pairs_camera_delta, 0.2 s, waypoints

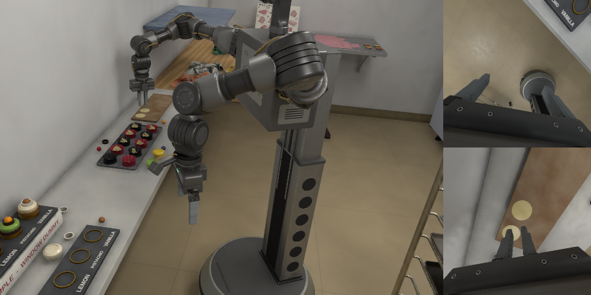R -389 -219 1905, -6 88 47, 88 -18 44, 18. L -88 147 985, -6 88 47, -31 -47 83, 110. Base. Camera 1644, 6 -88 -47

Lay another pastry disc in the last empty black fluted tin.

R: position x=+2 y=-10 z=+33 rotation rx=+0.1 ry=+0.1 rz=+0.0 | L: position x=+0 y=+0 z=+1 | base forward=+0 left=+0 turn_left=+0.0
